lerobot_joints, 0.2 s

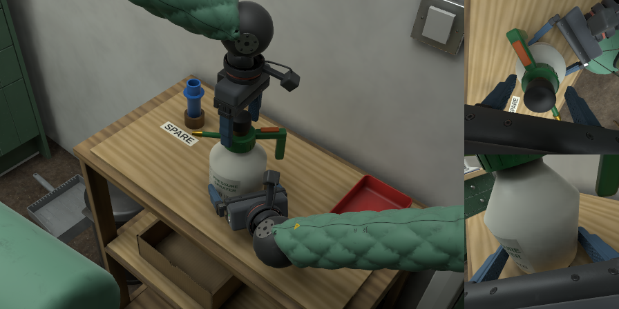R joints 118 26 -130 133 -13 -42 -56, 626 112 46, 54 78 -31, 82 -57 0, 108. L joints 152 27 -142 117 136 -61 145, 637 127 187, 0 1 -100, -100 -5 0, 80. Torso joints 446. Camera 18 -301 847, 58 42 -70, 61 -79 3
{"right_j1.pos": 117.9, "right_j2.pos": 26.1, "right_j3.pos": -130.2, "right_j4.pos": 133.1, "right_j5.pos": -12.8, "right_j6.pos": -41.7, "right_j7.pos": -55.6, "right_grip.pos": 99, "left_j1.pos": 151.8, "left_j2.pos": 26.9, "left_j3.pos": -142.4, "left_j4.pos": 117.5, "left_j5.pos": 135.9, "left_j6.pos": -61.3, "left_j7.pos": 145.2, "left_grip.pos": 73, "t1.pos": 446.3}

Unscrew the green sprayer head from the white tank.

{"right_j1.pos": 117.9, "right_j2.pos": 26.2, "right_j3.pos": -130.2, "right_j4.pos": 133.1, "right_j5.pos": -12.8, "right_j6.pos": -41.7, "right_j7.pos": -55.6, "right_grip.pos": 89, "left_j1.pos": 147.6, "left_j2.pos": 31.8, "left_j3.pos": -135.1, "left_j4.pos": 116.5, "left_j5.pos": 131.3, "left_j6.pos": -67.8, "left_j7.pos": 131.6, "left_grip.pos": 73, "t1.pos": 445.6}
